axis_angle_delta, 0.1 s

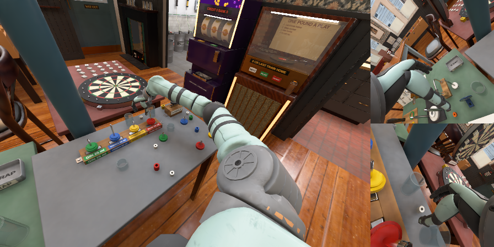R 625 -415 50, 0 0 -100, 95 30 0, 51, tips 12 7 105, 17 71 105, 3 71 105. L 516 205 284, 0 0 -100, -100 0 0, 81, tips 13 10 103, 18 -89 104, 3 -90 105. Base. Head -52 37. Camera 119 -69 515, 40 -63 -67, -78 -61 11

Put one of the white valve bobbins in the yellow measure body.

right position: 0.0 0.1 -0.5; gripper: 4.9; thumb: 0.0 0.2 0.0; index: 0.0 -0.3 0.0; middle: 0.0 -0.3 0.0
left position: 0.0 0.0 0.0
